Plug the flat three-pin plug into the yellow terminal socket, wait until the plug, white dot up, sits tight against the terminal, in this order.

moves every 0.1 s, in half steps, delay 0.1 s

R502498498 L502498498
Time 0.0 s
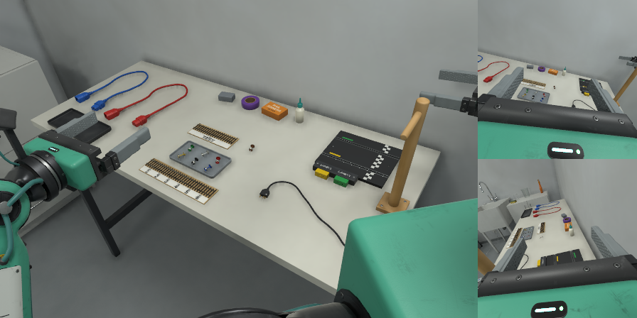C540 R591600414424512564564505576110e665655318 L446582371550507586586498450110e424642257

L506502501498500502500
L516506504495498505495
L533518510489496511500
L552530517480496516490
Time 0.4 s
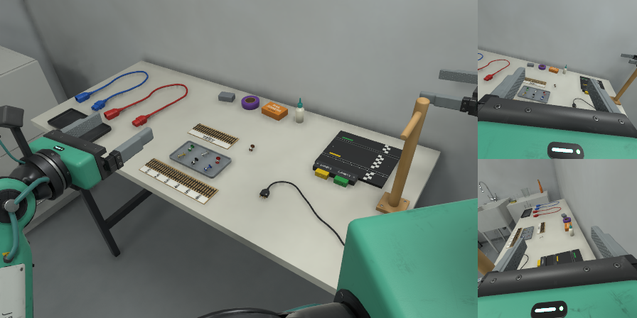C540 R591600414424512563564505576110e665655318 L449584372549511586587499451105e423641257

L570544523473496519500
L584554524471494523486
L588562525471494523500e457442551
L586564523471494523487e471458575
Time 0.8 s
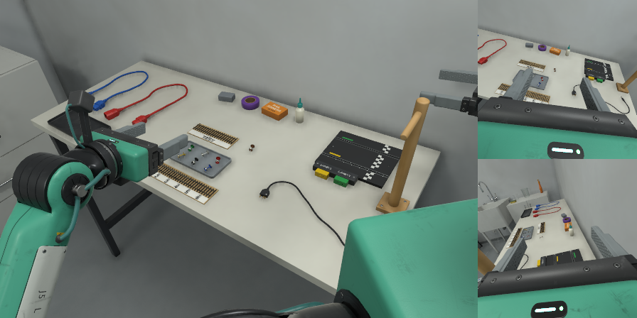C540 R591600414424512564564505576110e665655318 L464594377543534584588503453081e414631259

L586568523469494522500e488478597
L584570522469494522488e510500614
L582572522469496522500e533520623
L578576524469496522492
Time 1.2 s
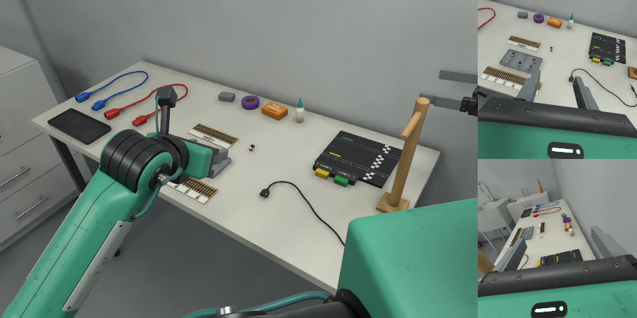C540 R591600414424512564564505576110e665655318 L482609382532558575589508456056e412626278

L573578525469496522500
R500498498 L569580525469496522500
L561582526467498522500
L551584526465498522500
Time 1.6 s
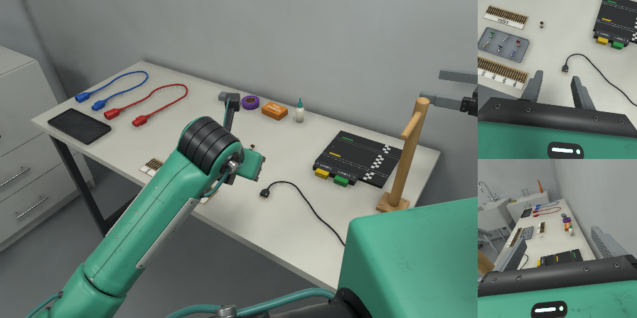C540 R591600414424512564564505576110e665655318 L497627388519577561589513456048e423632302

L537576525469498520500
L526562521474498517500e533490557
L512544516480498512500e509474543
L503528510489498509500e499474528
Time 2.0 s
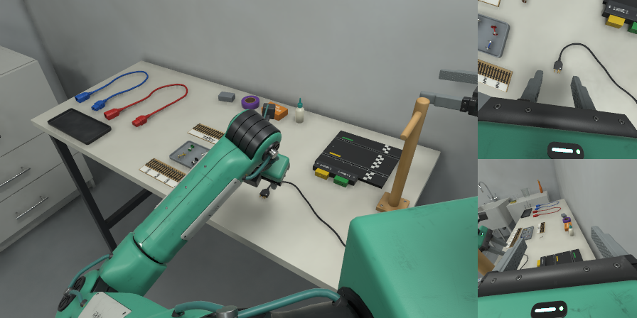C540 R591600414424512564564505576110e665655318 L505642393506590543587516454048e435633318

L500514504493500505500e498486514
L500504500e500494504
hold
hold
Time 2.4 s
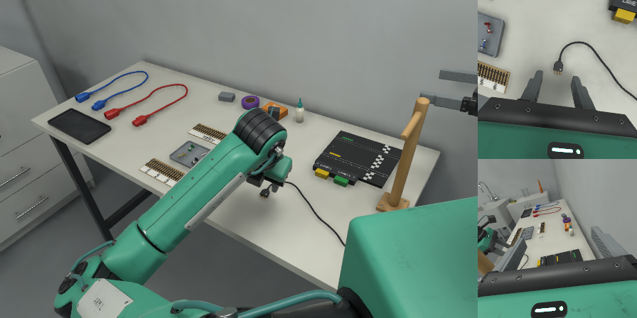C540 R591600414424512564564505576110e665655318 L505645394502592539587517453048e434629322

hold
hold
hold
L499496496
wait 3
